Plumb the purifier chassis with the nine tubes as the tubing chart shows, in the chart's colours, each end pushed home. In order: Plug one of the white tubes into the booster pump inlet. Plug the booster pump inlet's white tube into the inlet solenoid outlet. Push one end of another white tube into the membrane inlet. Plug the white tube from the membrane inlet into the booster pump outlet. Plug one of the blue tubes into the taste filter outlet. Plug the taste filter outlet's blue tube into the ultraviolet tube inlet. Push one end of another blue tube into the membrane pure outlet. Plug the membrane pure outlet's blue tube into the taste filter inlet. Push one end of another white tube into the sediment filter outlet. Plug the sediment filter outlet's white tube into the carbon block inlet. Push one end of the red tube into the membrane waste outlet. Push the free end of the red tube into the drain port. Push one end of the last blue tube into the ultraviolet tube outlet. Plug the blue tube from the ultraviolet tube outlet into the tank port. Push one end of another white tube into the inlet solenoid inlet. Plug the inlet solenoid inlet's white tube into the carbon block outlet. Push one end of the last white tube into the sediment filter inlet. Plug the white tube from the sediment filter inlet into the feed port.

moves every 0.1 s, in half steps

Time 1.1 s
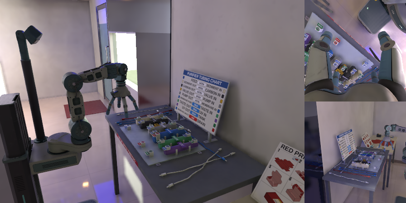C518 R452621575500600500462500593160t500407658i593500658m500593658r407500658e394565535

hold
R500494500
R500480500e500482500
R500464500e500464500
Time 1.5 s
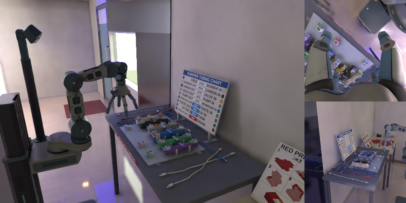C518 R452618575500600500462500593160t500407658i593500658m500593658r407500658e394564535

R500454500e500454500
R500458500e500456500
R500472500e500468500
hold
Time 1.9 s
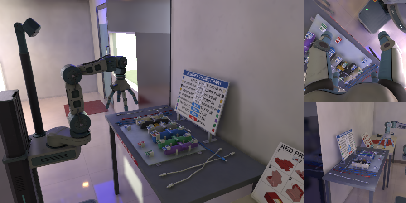C518 R452611575500600500462500593160t500407658i593500658m500593658r407500658e394555535

hold
R500500500
hold
hold
R505502495502510498500t500508500i492500500m500492500r508500500
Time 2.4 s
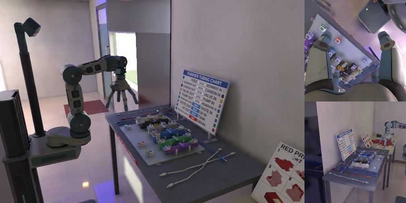C518 R452611575500600500462500593160t500407658i593500658m500593658r407500658e394555535

R511502486502522498500t500512500i488500500m500488500r512500500
R522504472507542497500t500511500
R530506461509560496500t500511499i490500499m500490499r510500499
R535506448511572494500t500511500i489500500m500489500r511500500
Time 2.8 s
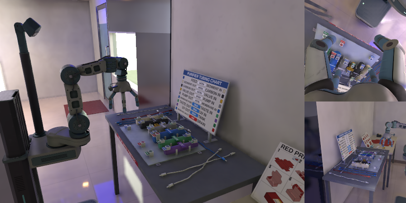C518 R456612570503600504491497600142t500420658i581500658m500581658r419500658e393555533

R538506442512578492500t500511500i489500500m500489500r511500500
R536506440512578492500t500512500i488500500m500488500r512500500
R535504435514578492500t500511500i489500500m500489500r511500500
R534504431514578492500t500511500i489500500m500489500r511500500
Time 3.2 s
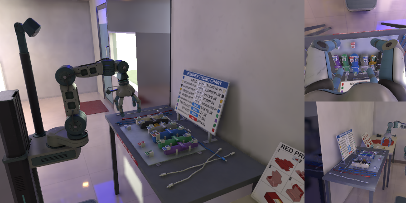C518 R464613557512599509547487587114t500435658i568500658m500568658r432500658e389555530

R530504428514578492500t500512500i489500500m500489500r511500500e483500480
R526504428514576492500t500512500i489500500m500489500r511500500
R525502421514576492500t500512500i488500500m500488500r512500500
R522502419514574492500t500512500i488500500m500488500r512500500
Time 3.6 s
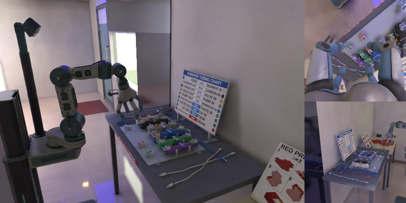C518 R471614541522597510586476545087t500449658i555500658m500555658r445500658e385555526

R518502418514574491500t500512500i488500500m500488500r512500500
R512500415514574491500t500513500i488500500m500488500r512500500
R509500414514574491500t500513500i487500500m500487500r513500500
R505500413514572489500t500513500i487500500m500487500r513500500
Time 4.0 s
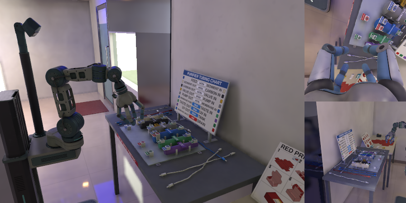C518 R474615523532594505594468490058t500464658i541500658m500541658r459500658e381555525

R501500411515570487500t500513500i487500500m500487500r513500500
R495500409515570487500t500511500i487500500m500487500r513500500
R491498409515570487500t500506500i487500500m500487500r513500500
R485498408515570487500t500504498i494500498m500494498r506500498e479502494
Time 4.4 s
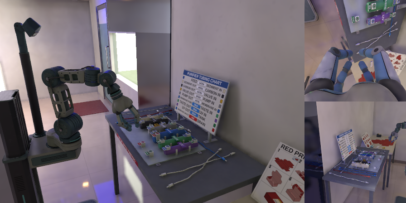C518 R474614503542591496572464440029t500478658i526500658m500526658r474500658e377555524

R481498407515568487500t500514494i480500491m500480491r520500491
R475498408513566484500t500505498i493500497m500493497r507500497
R473498409514566482500t500510495i483500492m500483492r517500492
R467496410514566482500t500493503i506500504m500506504r494500504
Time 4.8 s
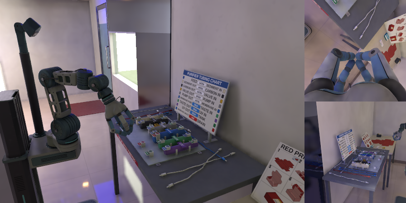C518 R469614482547587483529467410008t500486654i513500653m500513653r487500653e373556524

R463498409514566482500
R458496410512564480500
R452496413510562478500t500497502
R445494414510562478500i502500501m500502501r498500501
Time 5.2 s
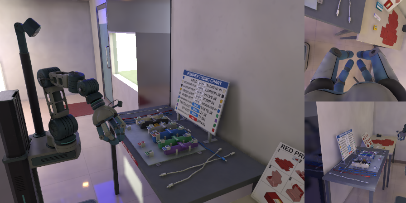C518 R460613462548582469478477405020t500480657i519500657m500519657r481500657e370556525

R443496418510562478500
R442494421509560477500e485502503
R439494427509558477500
R444496440506548479500
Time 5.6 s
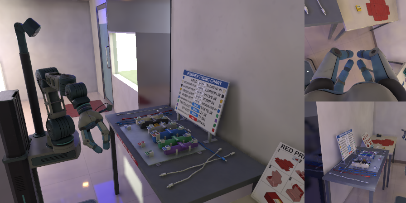C518 R447612445544577454436491424022t500480658i520500657m500520657r480500657e367556526

R454496454503538484500
R467498469502526490500
R481498480501516494500
R492498490
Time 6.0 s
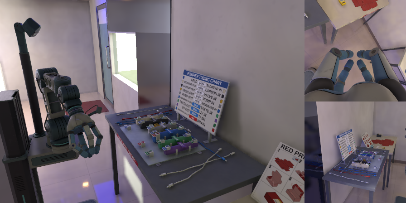C518 R439611437541575447421500439022t500480658i520500657m500520657r480500657e367557527

hold
R500500500500500500500
hold
B501500500
B507500500
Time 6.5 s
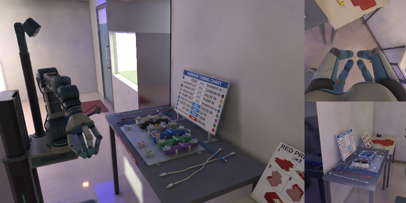C518 R439611436540574447420500439022t500480658i520500657m500520657r480500657e367557527

B519500500
B532500500
B544500500
B553500500
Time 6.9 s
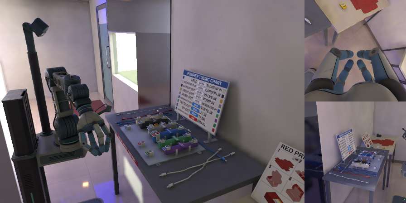C518 R451611441541574447421500439022t500480658i520500657m500520657r480500657e379557532

R502500502 B558500500
B560500500
B559500500
B554500500
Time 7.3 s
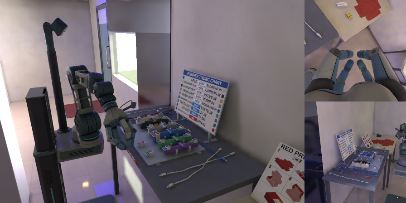C518 R476611452540574447420500439022t500480658i520500657m500520657r480500657e403557542

B546500500
B536500500
B524500500
B511500500
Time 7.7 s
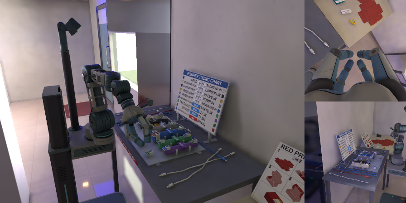C518 R491611458540574447420500439022t500480658i520500657m500520657r480500657e418557548

B502500502
B499500508
B499500516
B500500523
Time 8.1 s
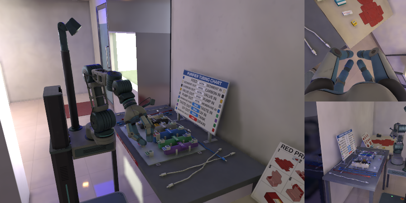C518 R494611460542574448422500438022t500480658i520500657m500520657r480500657e419557549

R502500500 B500500529
B500500535
B500500541
B500500547
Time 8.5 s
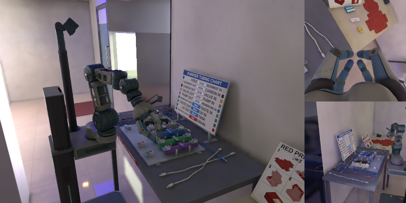C518 R504611471547574452429500430022t500480658i520500657m500520657r480500657e421557551

R501500503 B499500552
B500500557
B500500561
B500500565
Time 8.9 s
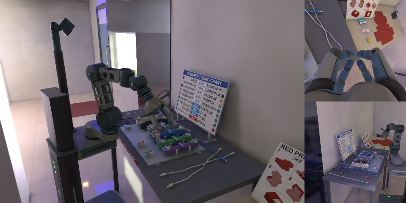C518 R519611492554574461442500418022t500480658i520500657m500520657r480500657e423557556

B500500569
B500500573
B500500576
B500500579
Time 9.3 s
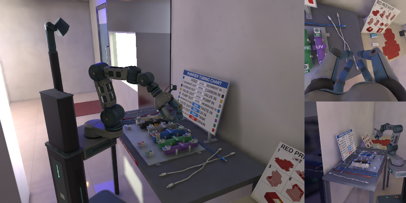C518 R533611521562574474462500408022t500480658i520500657m500520657r480500657e425557563

B500500581
B500500582
B500500583
R498498501 B500500584
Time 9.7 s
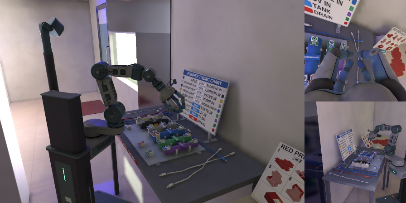C518 R540611557566574490486500401022t500480658i520500657m500520657r480500657e425557570

B500500584
B500500583
R500500500 B500500581
B500500579
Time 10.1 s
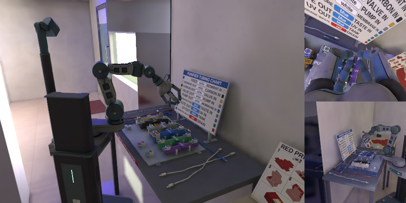C518 R537611594566574507511500401022t500480658i520500657m500520657r480500657e423557578

B500500577
B500500575
B500500572
B500500568
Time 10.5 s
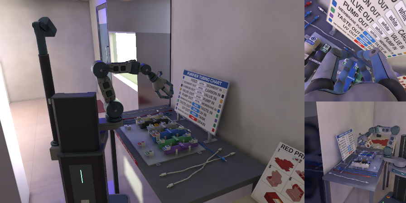C518 R527611626563574522534500406022t500480658i520500657m500520657r480500657e420557584

B500500563
B500500559
B500500554
R502500498 B500500548
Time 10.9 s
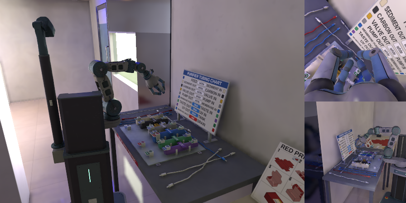C518 R514611650558574534551500414022t500480658i520500657m500520657r480500657e416557588

B500500542
B500500537
B500500531
B500500525
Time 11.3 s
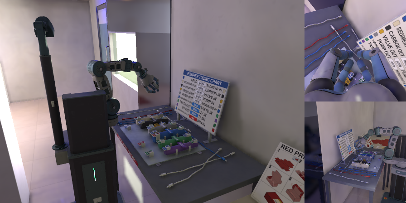C518 R503611663553574540560500420022t500480658i520500657m500520657r480500657e413557590

B500500518
B500500512
R500500498
B495500501
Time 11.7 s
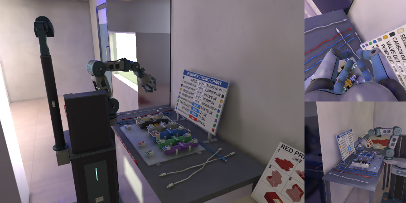C518 R499611667552574542564500423022t500480658i520500657m500520657r480500657e412557591

B484500500
B472500500
B460500499
B451500500
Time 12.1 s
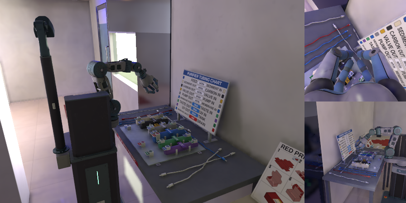C518 R504611656552574542564500423022t500480658i520500657m500520657r480500657e417557580

B444500500
B440500501
B438500501
B440500501
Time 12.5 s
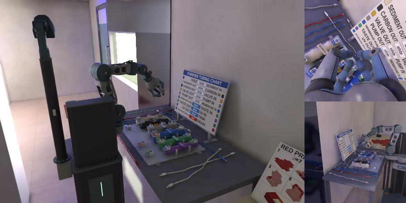C518 R515611633552574542564500423022t500480658i520500657m500520657r480500657e428557557

B444500500
B451500500
R500500502 B460500501
B471500501
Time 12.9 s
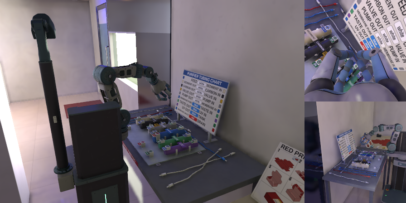C518 R524611613551574543564500423022t500480658i520500657m500520657r480500657e437557537

B484500500
hold
hold
hold
